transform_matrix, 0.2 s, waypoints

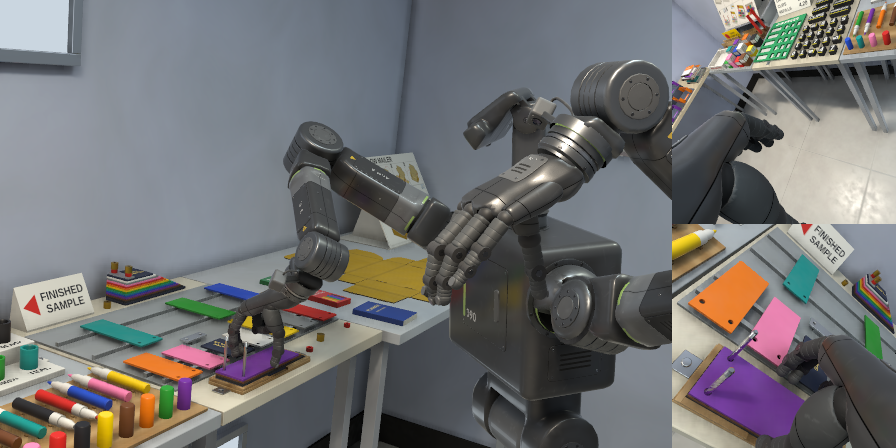R 439 -162 40, 0 0 -100, 67 -74 0, 61, tips 15 8 124, 24 85 126, 7 85 126, -10 40 62, -22 39 56. L 382 495 354, 0 0 -100, -100 0 0, 96, tips 15 12 123, 21 -106 124, 4 -106 125, -13 -107 122, -28 -104 102. Base. Camera 788 1195 556, -32 -93 -19, -95 31 10
right matrix: 0.741 0.672 -0.003 0.439 0.672 -0.741 -0.005 -0.162 -0.006 0.001 -1.000 0.040; gripper: 0.061; thumb: 0.015 0.008 0.124; index: 0.024 0.085 0.126; middle: 0.007 0.085 0.126; ring: -0.010 0.040 0.062; little: -0.022 0.039 0.056
left matrix: 0.000 -1.000 -0.002 0.382 -1.000 0.000 -0.002 0.495 0.002 0.002 -1.000 0.354; gripper: 0.096; thumb: 0.015 0.012 0.123; index: 0.021 -0.106 0.124; middle: 0.004 -0.106 0.125; ring: -0.013 -0.107 0.122; little: -0.028 -0.104 0.102
base: 0.000 0.000 0.000

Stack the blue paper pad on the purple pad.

right matrix: 0.672 0.741 -0.002 0.436 0.741 -0.672 -0.004 -0.192 -0.004 0.001 -1.000 0.057; thumb: 0.015 0.009 0.124; middle: 0.006 0.085 0.126; ring: -0.010 0.040 0.066; little: -0.021 0.039 0.059
left matrix: 0.000 -1.000 0.000 0.382 -1.000 0.000 -0.002 0.495 0.002 0.000 -1.000 0.354
